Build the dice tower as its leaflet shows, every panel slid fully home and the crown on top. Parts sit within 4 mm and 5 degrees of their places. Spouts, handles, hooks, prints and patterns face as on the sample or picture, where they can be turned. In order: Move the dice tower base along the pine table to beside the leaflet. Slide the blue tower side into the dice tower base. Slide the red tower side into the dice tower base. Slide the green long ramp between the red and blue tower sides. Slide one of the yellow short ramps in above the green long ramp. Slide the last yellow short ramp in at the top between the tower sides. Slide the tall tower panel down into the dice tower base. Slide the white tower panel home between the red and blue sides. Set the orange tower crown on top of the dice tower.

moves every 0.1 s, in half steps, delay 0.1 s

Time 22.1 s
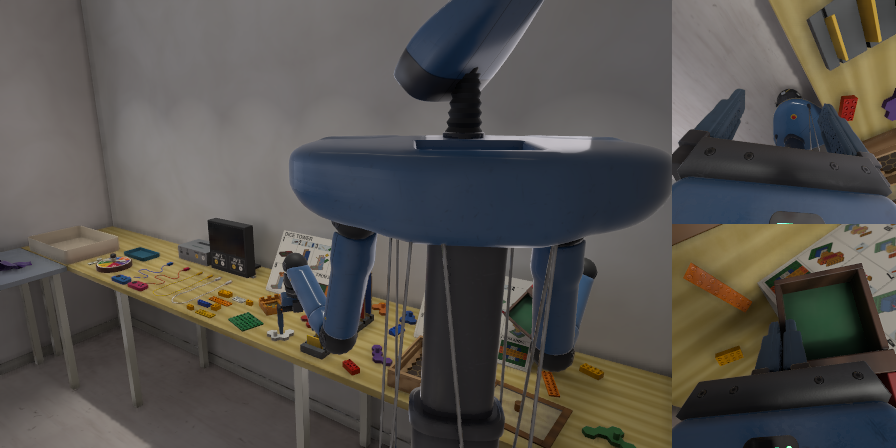C515 R663666584476589540452454575008e634645502 L468679591499600503597500523094e503644521

R465466516506526525500
R465464516505526526500
R464462515503524528500
R465460513502524526500
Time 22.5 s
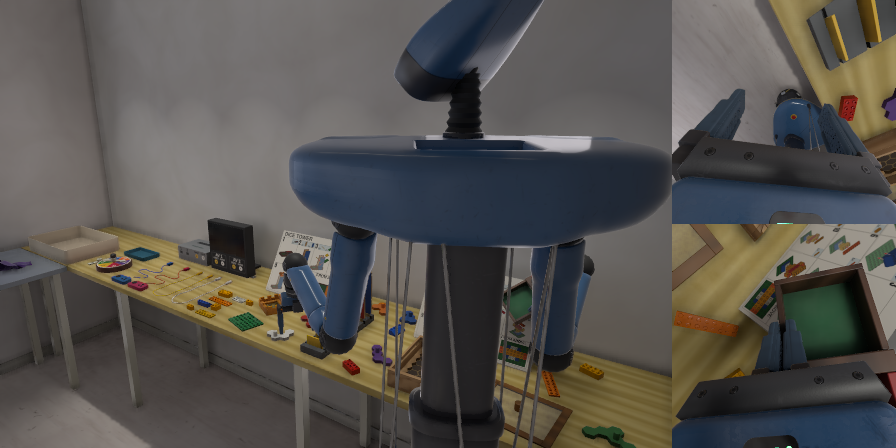C515 R656659587468583546475446580008e633645501 L468679591499600503597500523094e503644521

R466460515502524526500
R466460515503522528500
R466458515503522528500
R468458514503524528500
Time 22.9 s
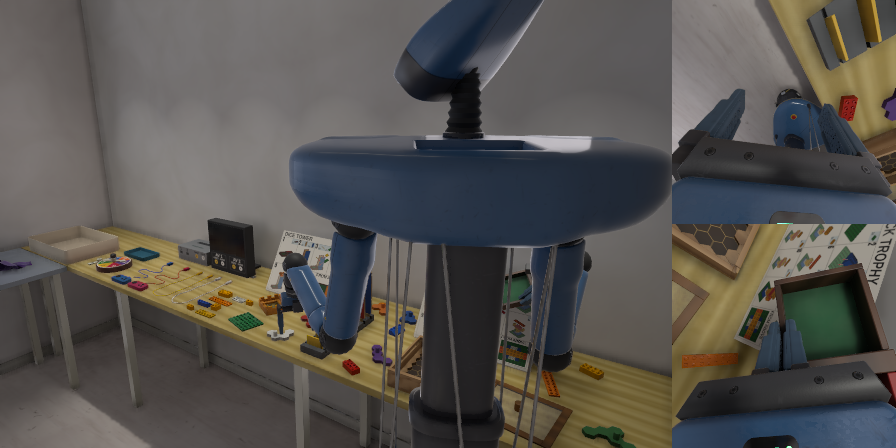C515 R648650591459573554506443582008e633645501 L468679591499600503597500523094e503644521

R471460514502522526500
R476466511501518522500
R482474509501512514500
R490486503502506506500
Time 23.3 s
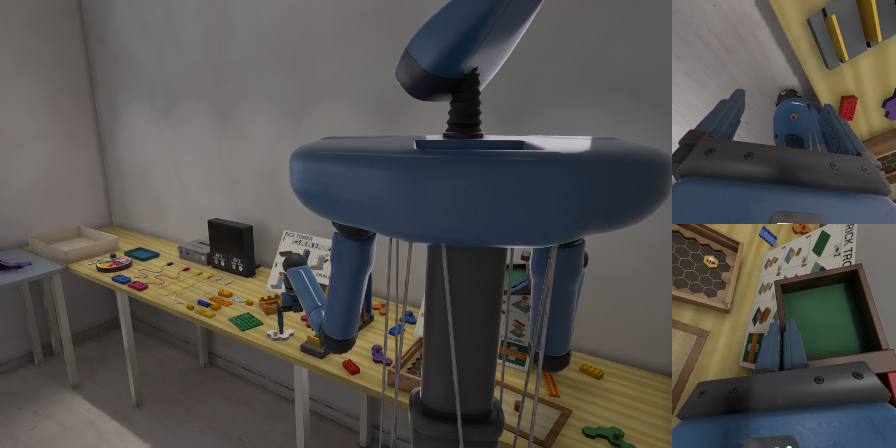C515 R643644594455567560525445580008e632645501 L468679591500600503597500523094e503644521

hold
hold
R502498499
hold
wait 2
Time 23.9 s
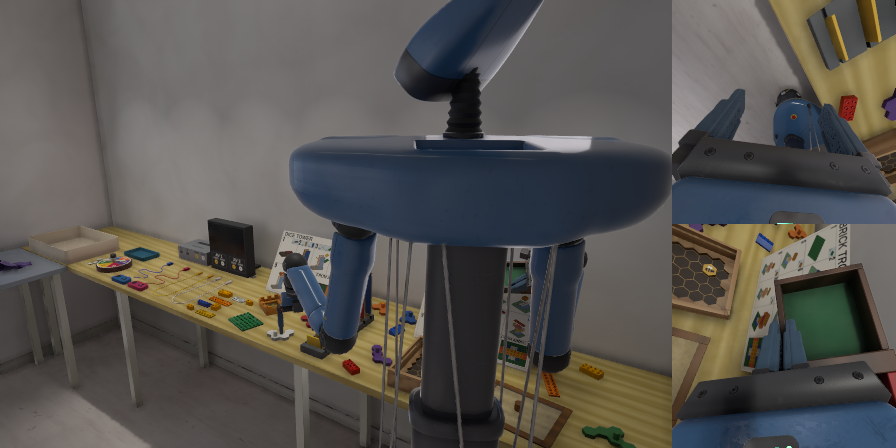C515 R643644594455566560525445580008e632645501 L468679591499600503597500523094e503644521

B501504500
B503508501
B506513501
B507517501
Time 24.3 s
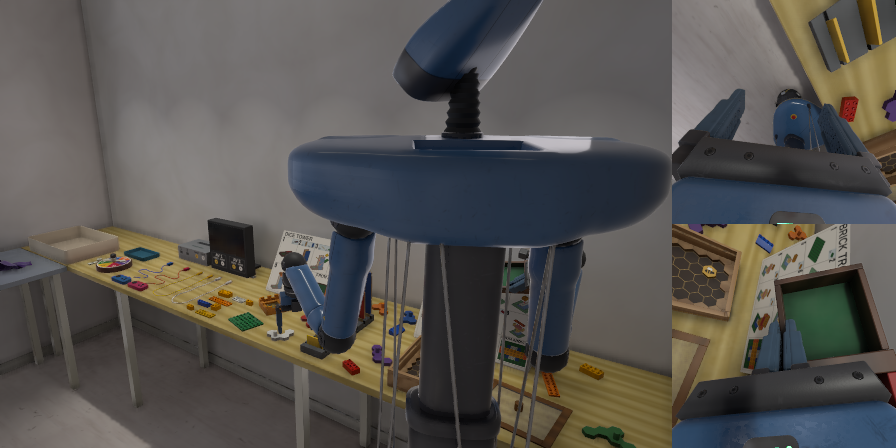C515 R640644595455566560525445579008e629645503 L466678592499600503597500523094e500644522

B509521502
B510525503
B512529503
B513532502
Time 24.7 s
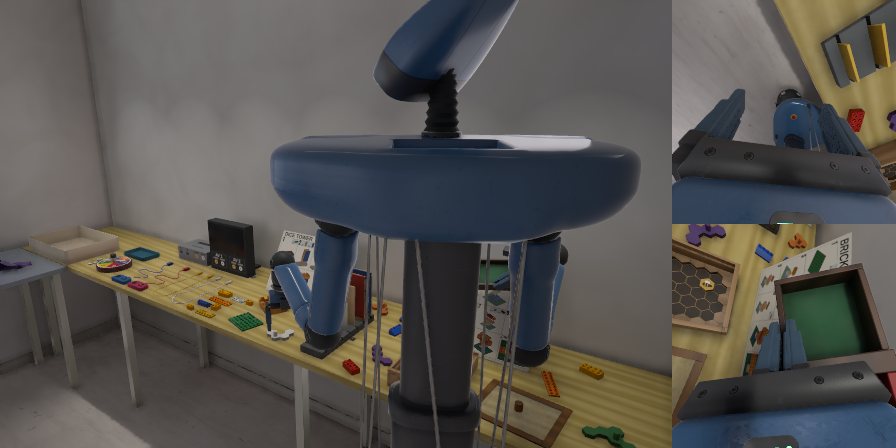C515 R629644602455566560524445580008e618646509 L454679597499600503597500524094e489644528

B515535503
B516539503
B517543504
B519547504
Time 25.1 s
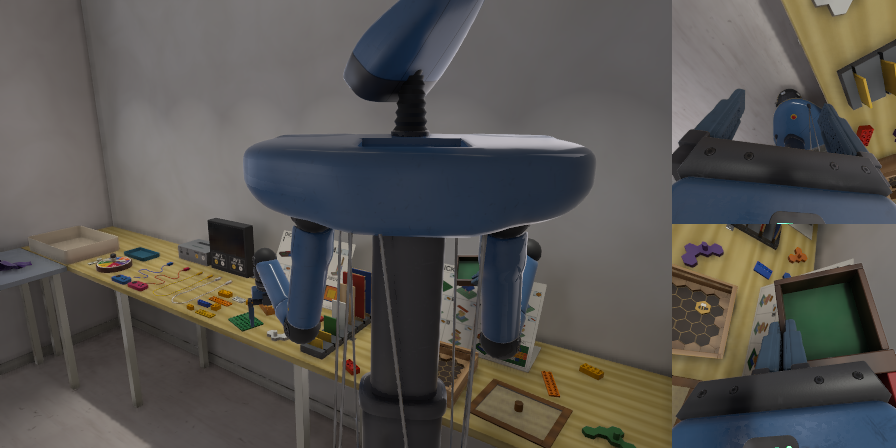C515 R612644612454566559524445580008e602645519 L437679606499600503597500525094e473644537

B520550504
B521552504
B522554505
B524557506
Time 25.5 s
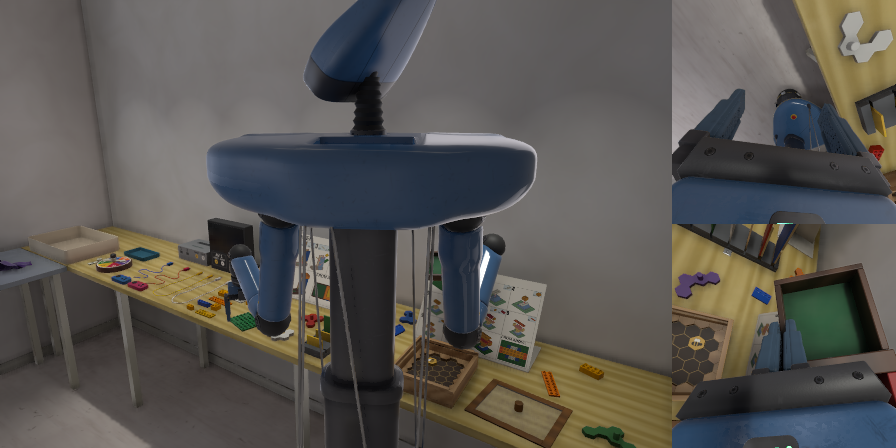C515 R585644627453566558522445580008e580645532 L410679618499600503596500526094e450644548

B524559505
B525561505
B526563505
B526565506
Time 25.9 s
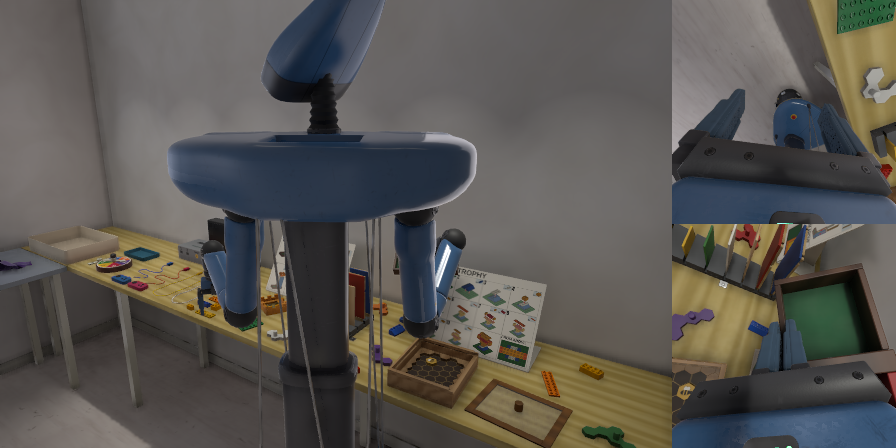C515 R560644640452566558521445581008e553645547 L386679629499600503596500528094e424644561

B526566506
B527567506
B528567506
B528568506
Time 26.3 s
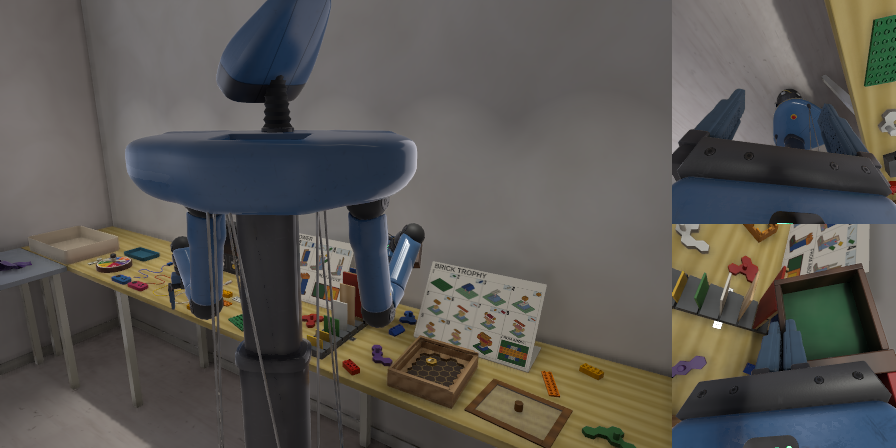C515 R529644656451566557520445581008e524645563 L355679641499600503596500530094e394644574

B528569506
B528569506
B527568506
B527567506
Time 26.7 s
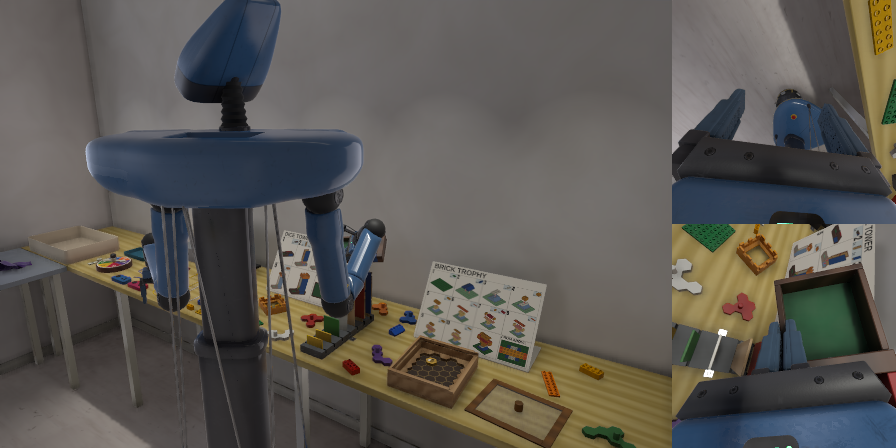C515 R493644674450566556518445582008e494645578 L320679656499600503595500532094e364644587

B527566506
B527565506
B526564506
B526563505
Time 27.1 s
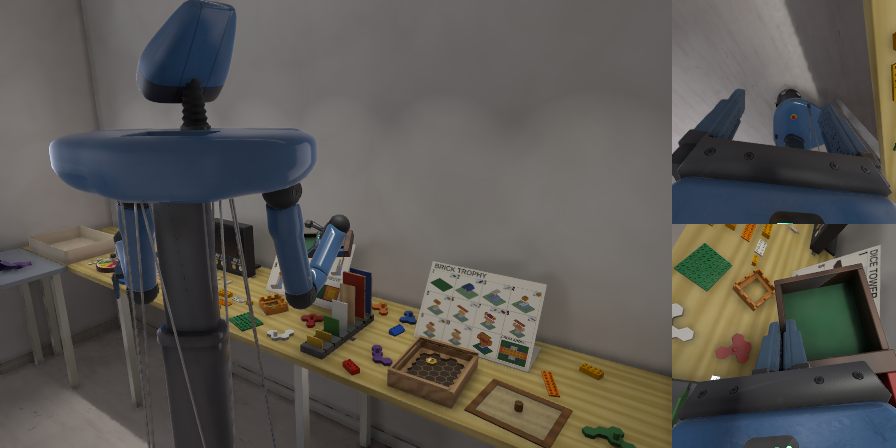C515 R463644688449566555516445582008e465645593 L290679667499600503594500533094e335644600

B525561505
B524559505
B523556505
B522554505
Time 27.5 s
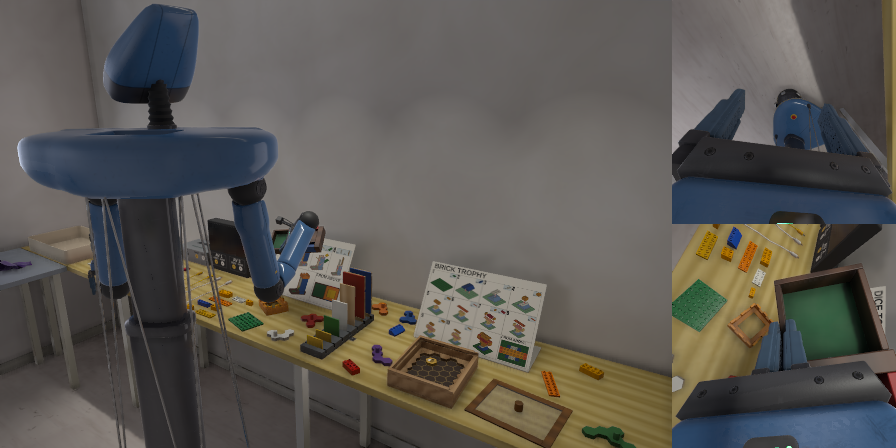C515 R438644699449566554515445582008e438645606 L265679676499600503594500535094e308644610

B521551505
B519548504
B518545504
B517543504
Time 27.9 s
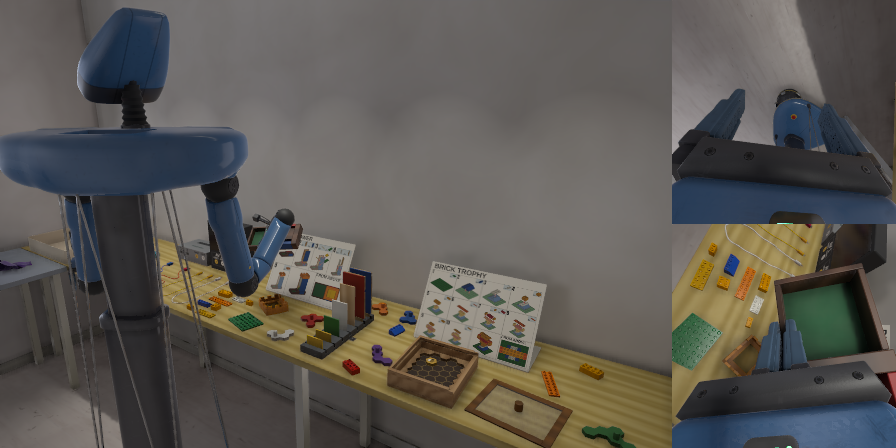C515 R415644709448566553514445582008e416645616 L242679683499600503593500536094e286644618

B516539503
B515535503
B513531503
B511527502
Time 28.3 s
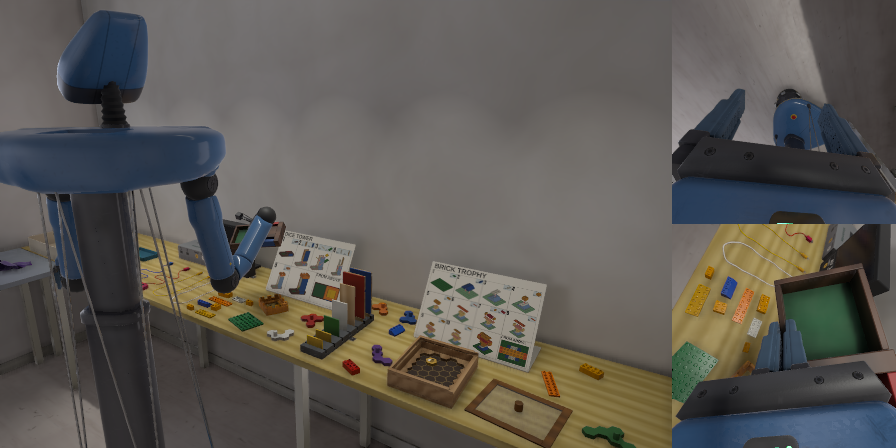C515 R397644717447567553513445582008e400645623 L225679689499600503593500537094e270644624

B509523502
B508520502
B507516502
B505511501
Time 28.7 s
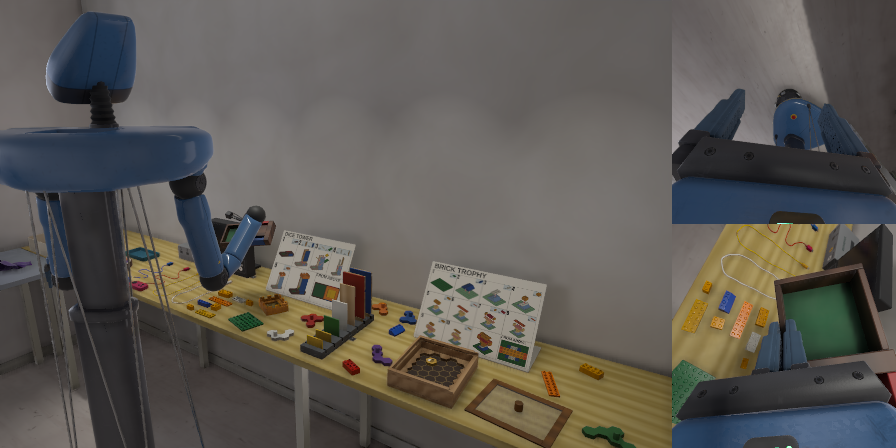C515 R388644721447566553513445582008e391645627 L216679692499600503593500537094e260644628

B503507500
hold
hold
hold
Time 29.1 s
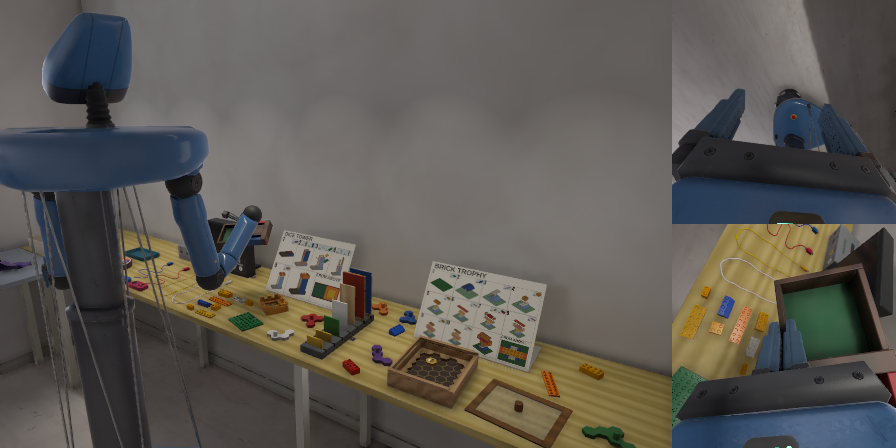C515 R386644721447566553513445582008e389645628 L214679693499600503593500537094e259644629

hold
hold
hold
hold
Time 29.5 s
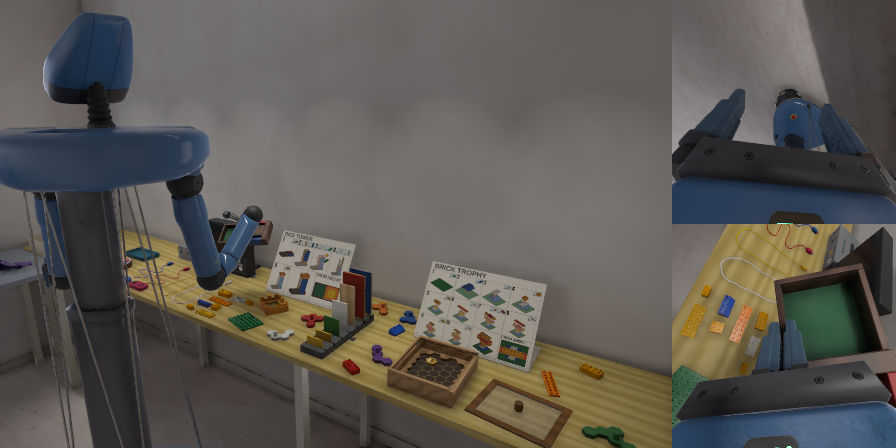C515 R386644721447566553513445582008e389645628 L214679693499600503593500537094e259644628

hold
hold
R499518508497506502500
R493540520490512507500
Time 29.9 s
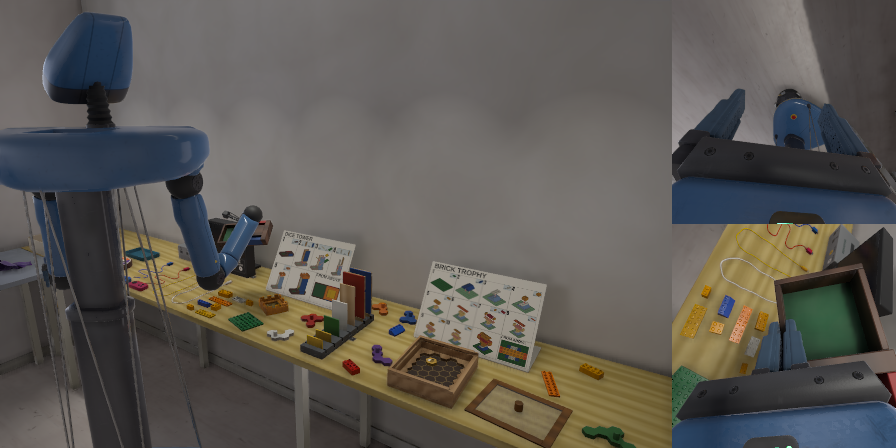C515 R386645722447566553515446583008e389646628 L214679692499600503593500537094e259644628

R487562532486516511500
R485574541482520513500
R488582544481522514500
R488582544481522514500
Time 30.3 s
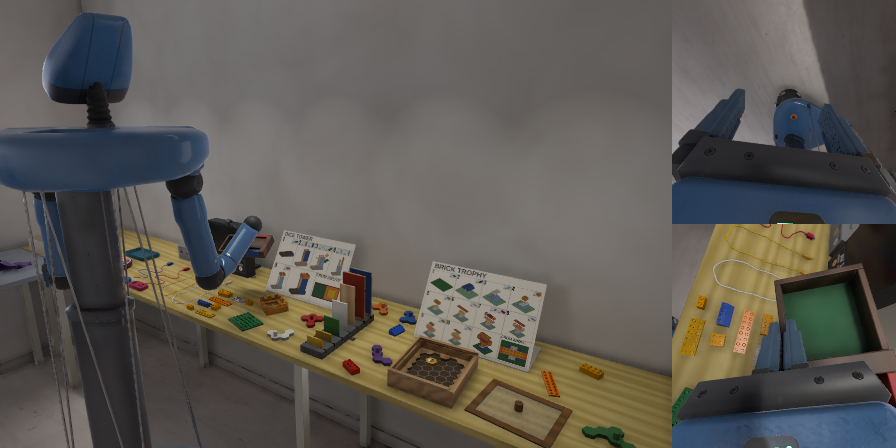C515 R383664732446568550534463586008e388645629 L214679693499600503593500537094e259644628

R487582542481524514500
R485582541481524514500
R485582541481524514500
R485580541482524513500
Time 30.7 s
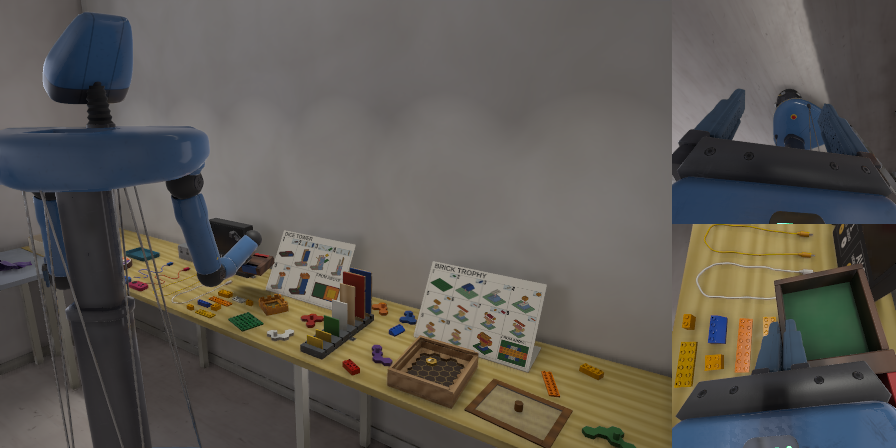C515 R380681740446569549551480584008e388644635 L214679692499600503593500537094e259644628

R487582540481524512500
R487580537481522512500
R492566526486518508500
R495550514491512504500
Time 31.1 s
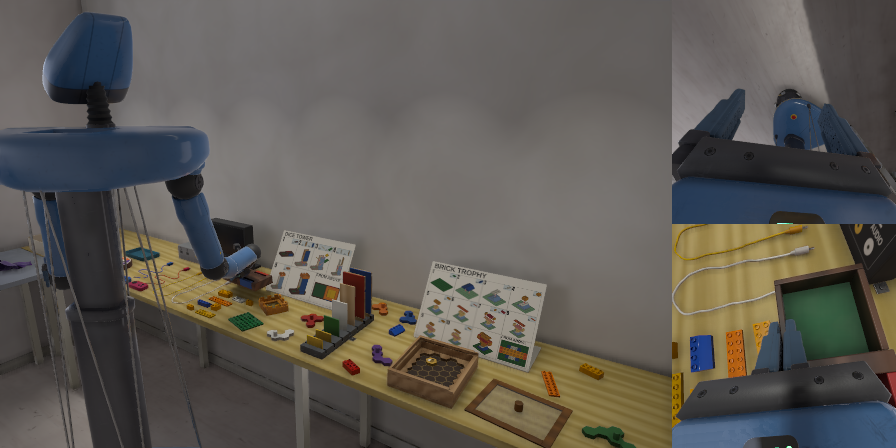C515 R377698748446570548564497576008e389641644 L214679693499600503593500537094e259644628

R499538506
R500530500
R502526499
R500524500500500500512
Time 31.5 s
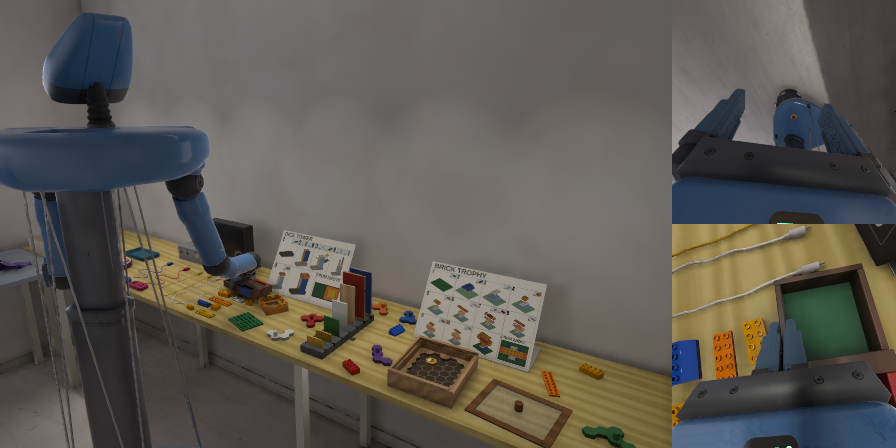C515 R376707749447570548566499575008e390639647 L214679692499600503593500537094e259644628

R502514499
R502504499
hold
hold
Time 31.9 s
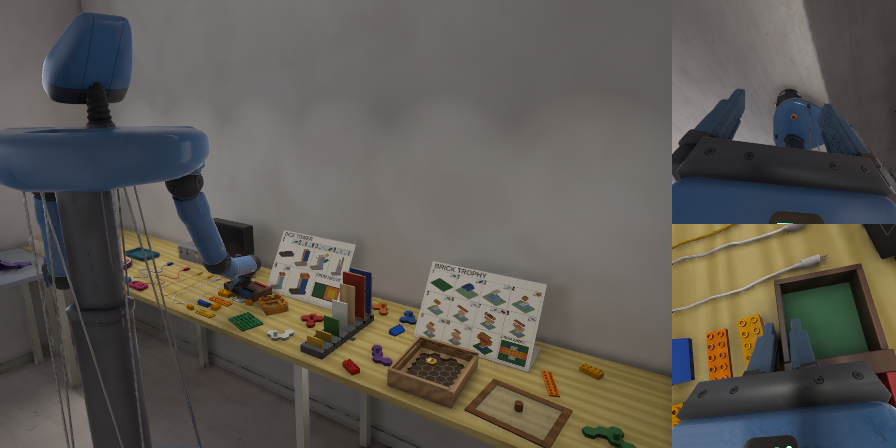C515 R377708749447570548566499575020e390638648 L214679692499600503593500537094e259644628

hold
R500482500
R500462500499500498512
R503442500500494500500
R507428502501488502500
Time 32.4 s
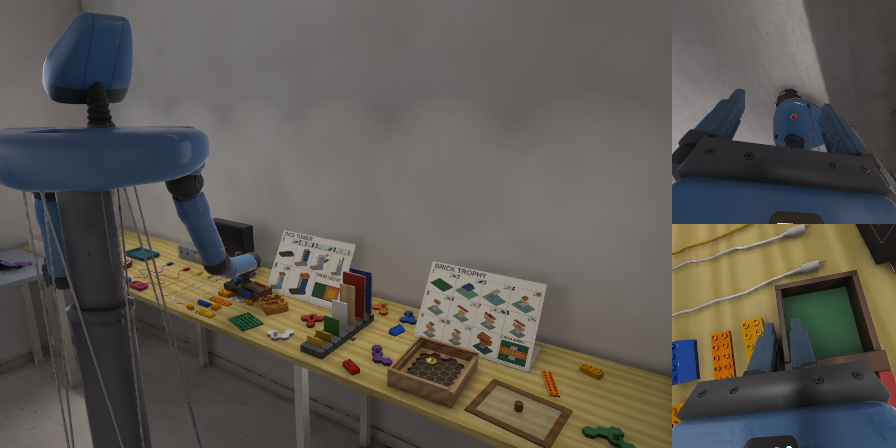C515 R377703749447570547566499575020e390639646 L214679692499600503593500537094e259644628

R518422507502478503500
R524424509504470505500
R528426511504466505500
R530428510504466505500
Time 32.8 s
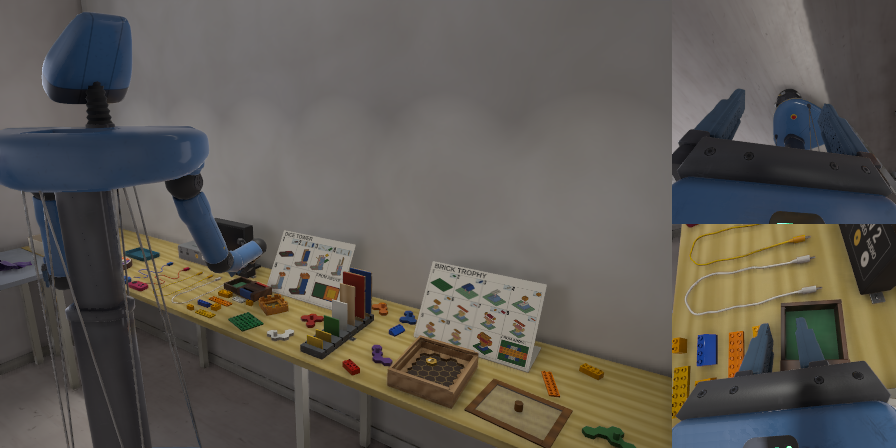C515 R381686750437568538551499586032e395635654 L214679692499600503593500537094e259644628

R530426507506466505500
R532426506506466505500
R531424505505466504500
R531422505505466504500
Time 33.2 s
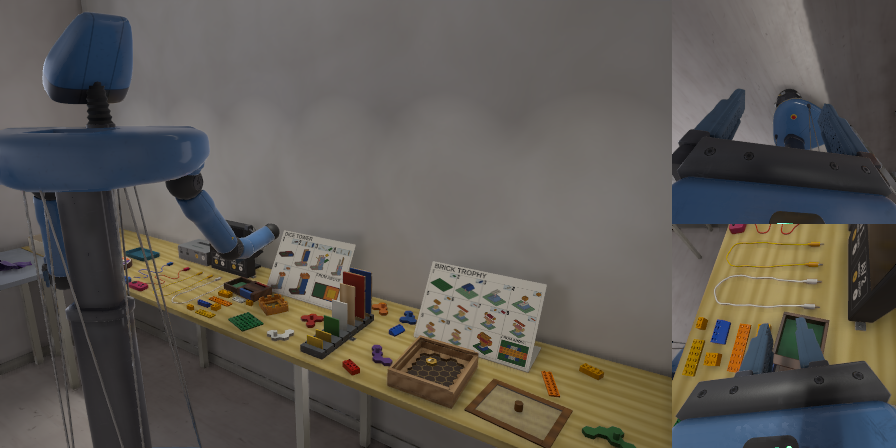C515 R388670752427564524527496596032e403625665 L214679692499600503593500537094e259644628

R531422502504466505500
R532424499504468505500
R525438496502474503500
R516454495501480502500
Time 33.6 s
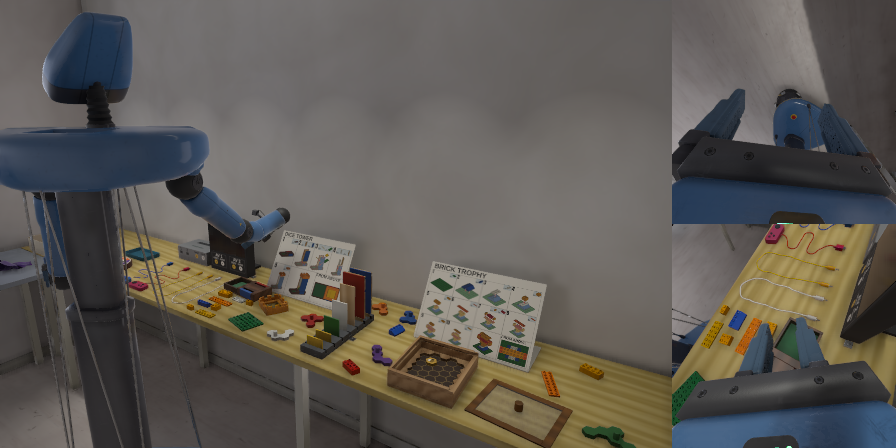C515 R395653752421561507503493600032e410612676 L214679692499600503593500537094e259644628

R509476496501488502500
R503492498
hold
hold
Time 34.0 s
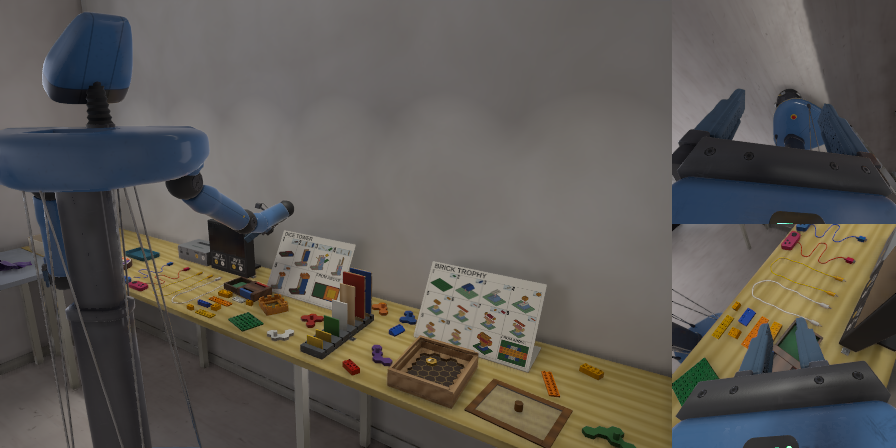C515 R396649752420560501496492600032e411608678 L214679692499600503593500537094e259644628

hold
B501495493
B502487482
B503477468
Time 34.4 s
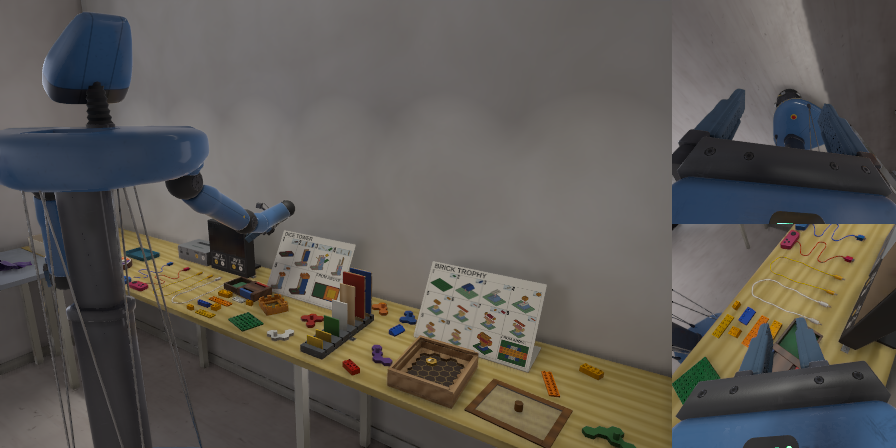C515 R404648749421561504500492600032e415608676 L220680697500600503594499534094e262644631

B504468457
B505460446
B506455438
B506451432
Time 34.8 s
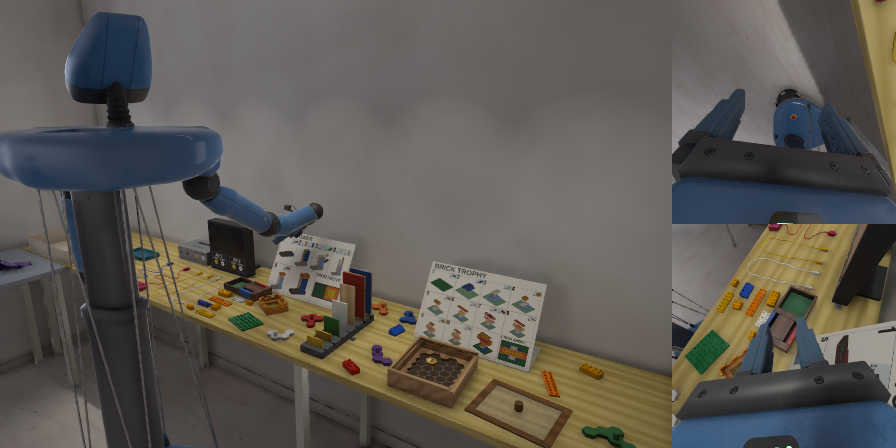C515 R451649736422560518517493598032e445608663 L260679716500600503599500517094e286644642

B505448428
B505447426
B505448427
B505450431
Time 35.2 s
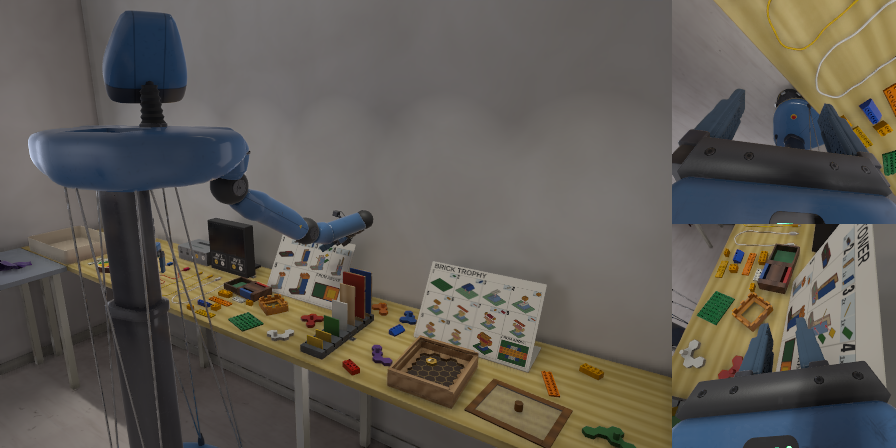C515 R498649710427560533536493593032e482608636 L307679728500600503600500497094e322644652

B505454436
B505460443
B504467453
B503475464
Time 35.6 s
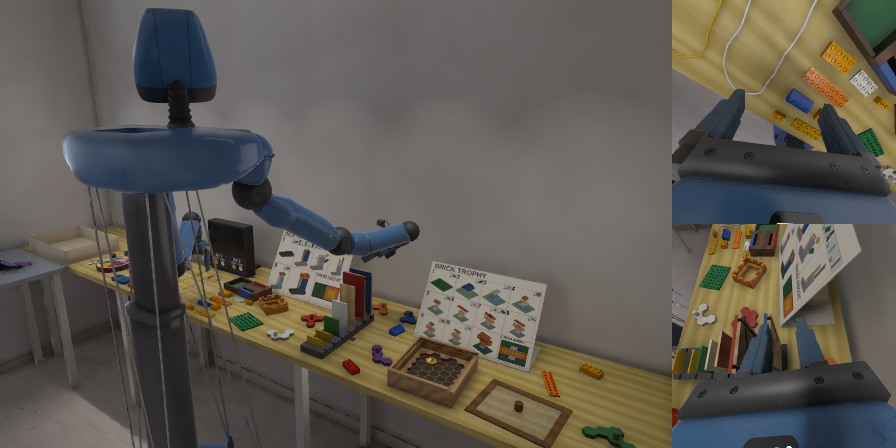C515 R538649676435560546553493584032e506608609 L355679730500600503598500478094e352644653

B502484476
R492496503 B501493489
hold
hold
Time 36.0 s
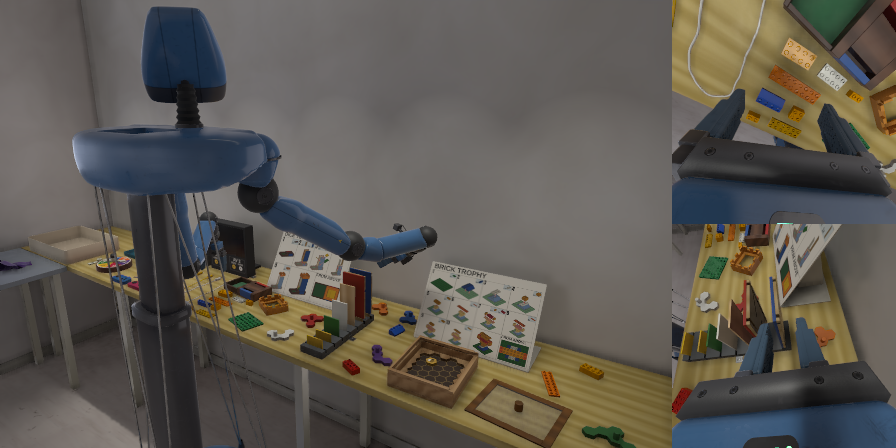C515 R543649670436560548556493583032e511608602 L361679730501600503597500475094e359644652

hold
hold
hold
R509512506503504500500 B500500500
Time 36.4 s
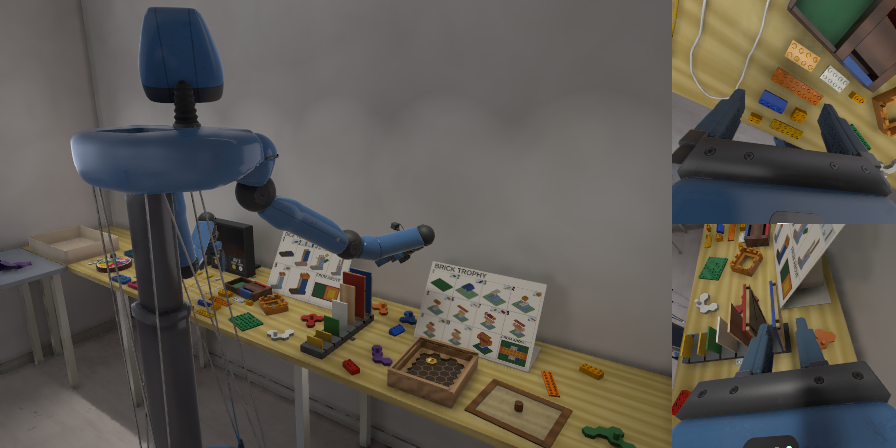C515 R543649671437560549556492582032e511608602 L361679730501600503597500475094e359644652

R510524513501506502500
R497534500496504505500
R482538483493502510500
R475532484493498510500
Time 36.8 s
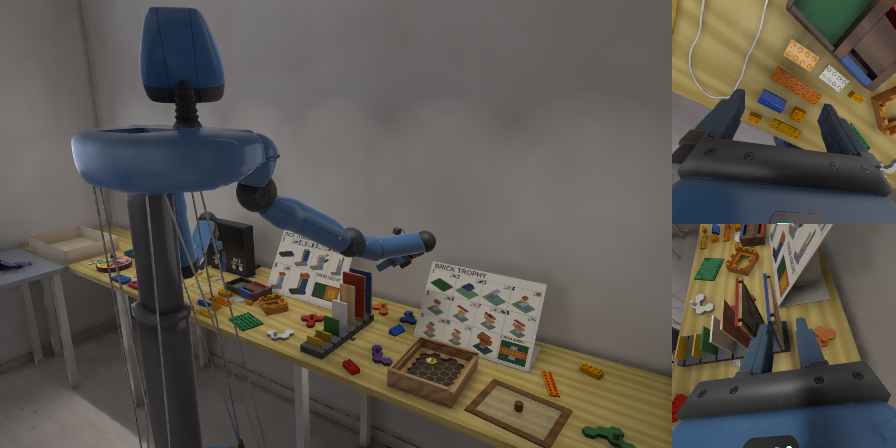C515 R541657670435558549558498581032e512607602 L361679730501600503597500475094e359644652

R476520491498496507500
R485510496500498503500
hold
R498498501
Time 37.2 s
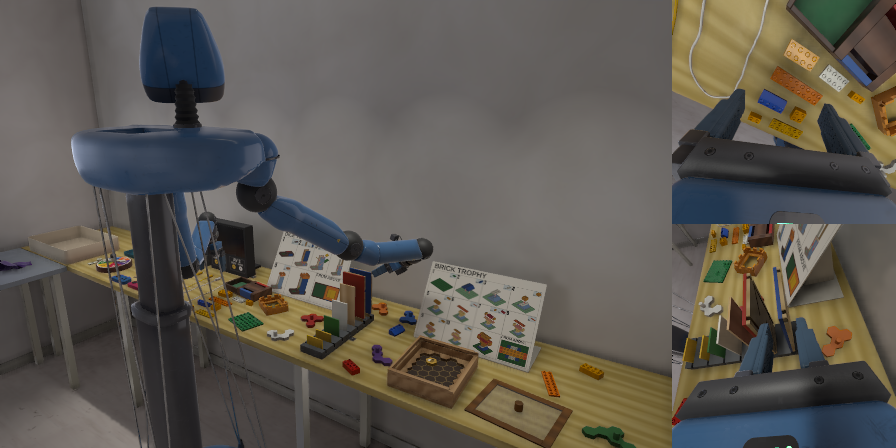C515 R539659669433557547557500582032e510609602 L361679730501600503597500475094e359644652

hold
R497500502
R489508508
R478518514
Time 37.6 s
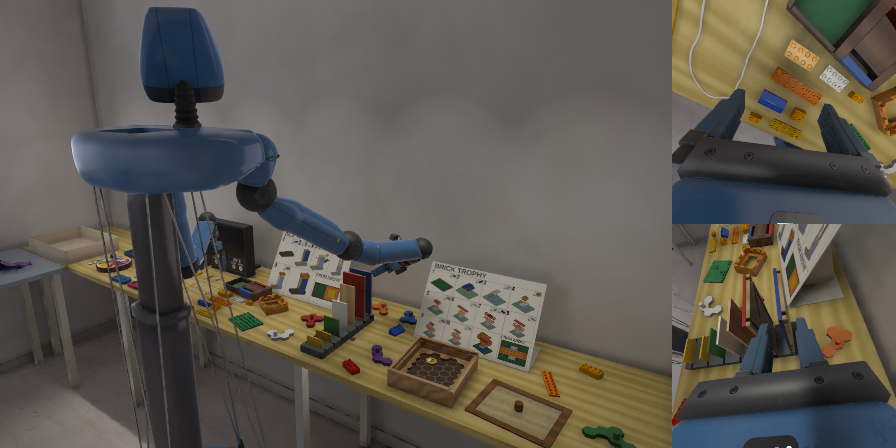C515 R537660671433557547557500582032e510609603 L361679730501600503597500475094e359644652

R465528523
R455534531
R452536533
R455536531500498500500
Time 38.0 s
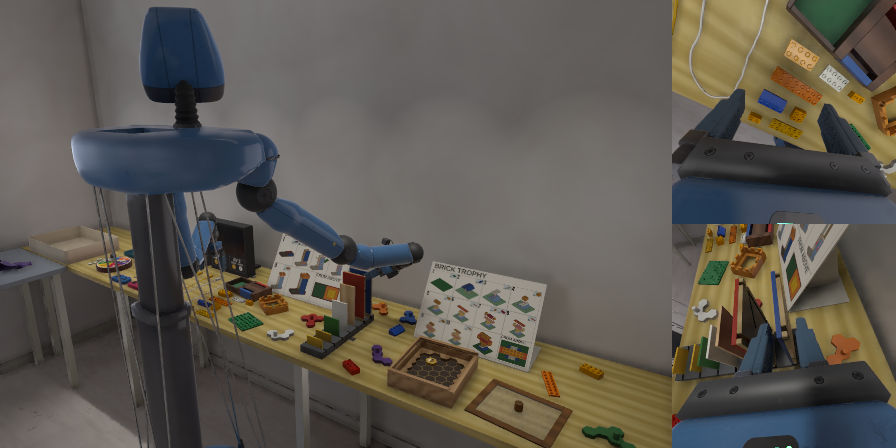C515 R527668677433557547557500582032e504614605 L361679730501600503597500475094e359644652

R464528525
R475520516
R486510508
R497502502
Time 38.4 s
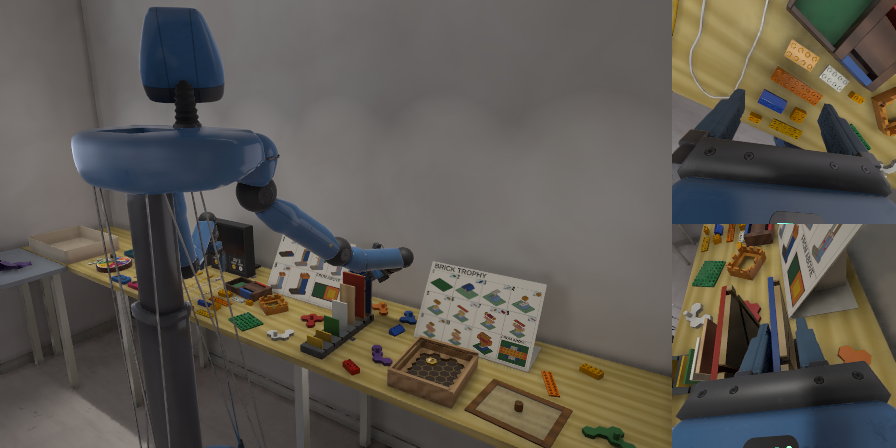C515 R523671681432557546556500583032e501616607 L361679730501600503597500475094e359644652

hold
R502500499499500498468
hold
hold
hold
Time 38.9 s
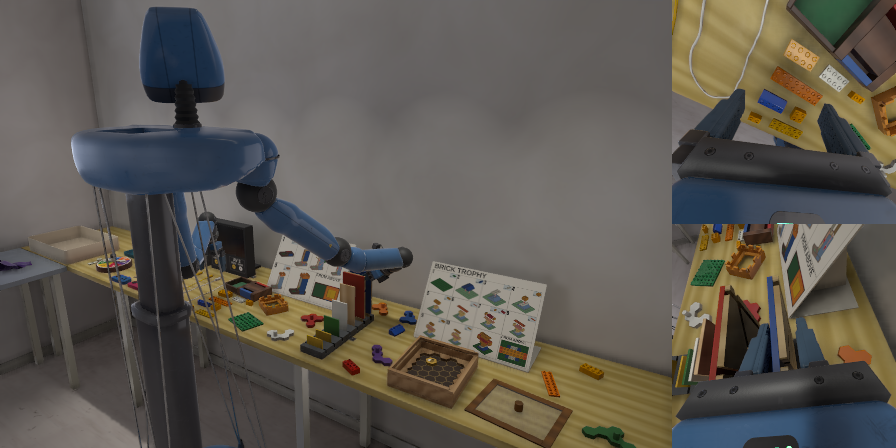C515 R523671681433558546556500583022e501616607 L361679730501600503597500475094e359644652

hold
hold
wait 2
R500486500
R497470502
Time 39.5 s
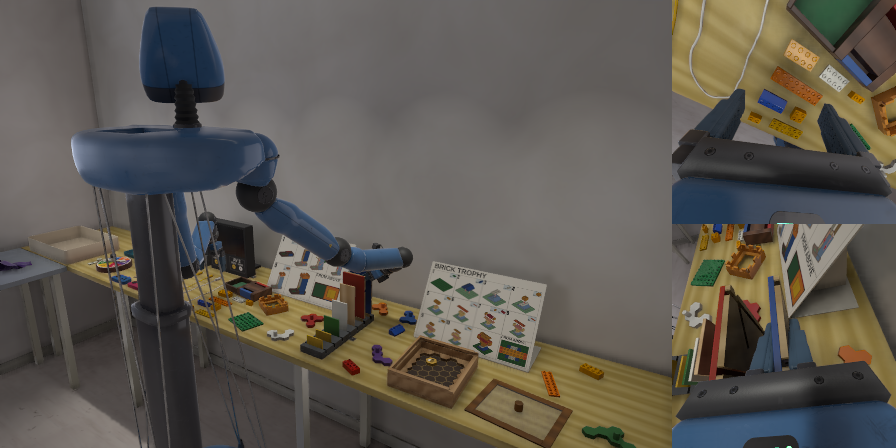C515 R523671680433558546556500583016e501616607 L361679730501600503597500475094e359644652

R486456508
R472446516498500501500
R451446531
R432452543497500502500
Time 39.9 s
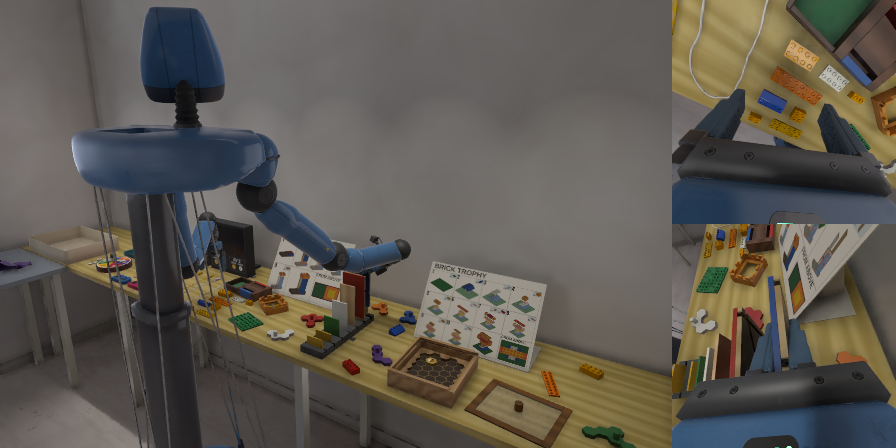C515 R519661683433558546557501582016e495621606 L361679730501600503597500475094e359644652

R419464548
R414474549500502503500
R413482547
R412486543500502500500
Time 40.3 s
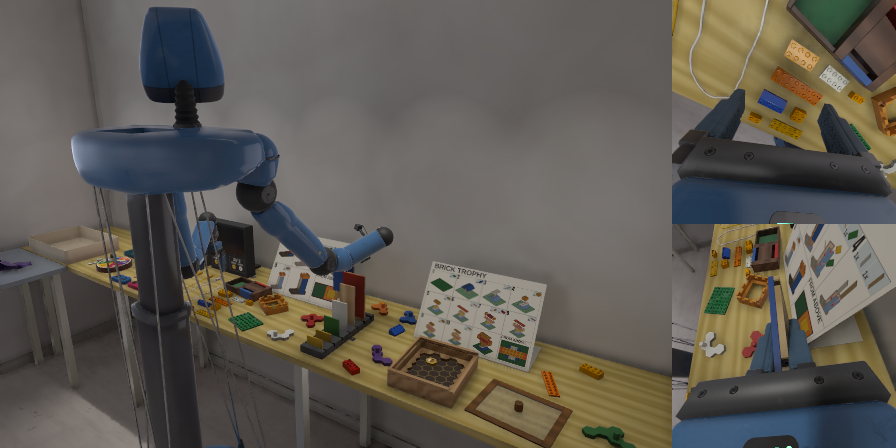C515 R501654694432558545557503582016e485626609 L361679730501600503597500475094e359644652

R411490541
R408492541501502502500
R407494542
R408496541502502499500
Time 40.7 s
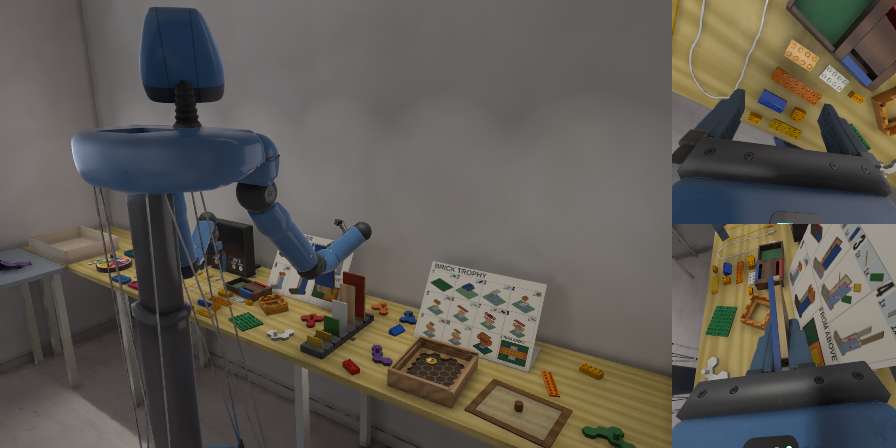C515 R481653704433558546558503581016e475630611 L361679730501600503597500475094e359644652

R410496540502504499500
R409498538
R407498536501502502500
R407498536
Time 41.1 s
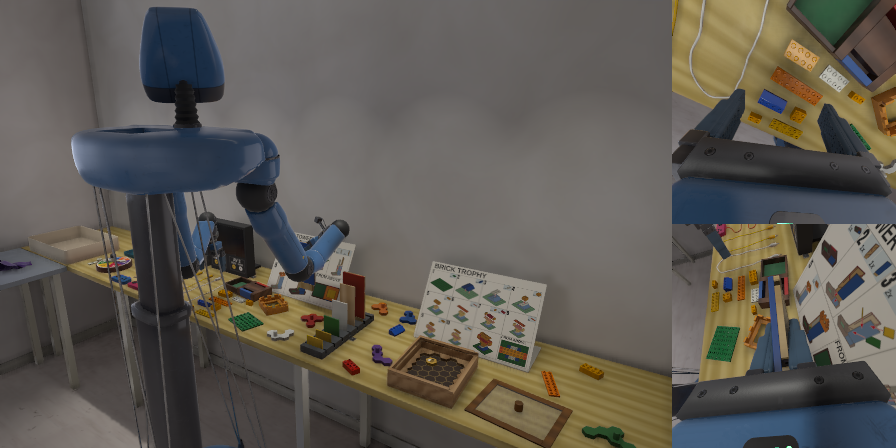C515 R460652713434558548560502580016e466632613 L361679730501600503597500475094e359644652

R406498538502504499500
R407498536502504499500
R406500535
R406500535501502502500
